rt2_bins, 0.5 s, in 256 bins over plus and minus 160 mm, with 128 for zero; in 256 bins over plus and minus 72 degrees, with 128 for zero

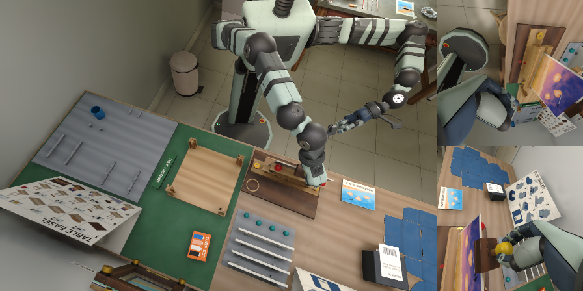R 644 0 327, -24 12 -96, 93 32 -19, 18, tips 13 23 104, 20 53 105, 5 54 105, -9 36 47. L 479 190 283, 40 -92 -2, 24 9 97, 0, tips 18 -37 68, 14 -40 105, 5 -37 63, -8 -34 56. Base. Camera 806 -331 962, -41 7 -91, 11 99 3

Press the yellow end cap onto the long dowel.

0 125 129 120 128 128 128 246 128 128 128 128 128 128 128 128 128 128 128 128 128 128 128 128 128 128 255 128 128 128 128 128 128 128 128 128 128 128 128 128 128 128
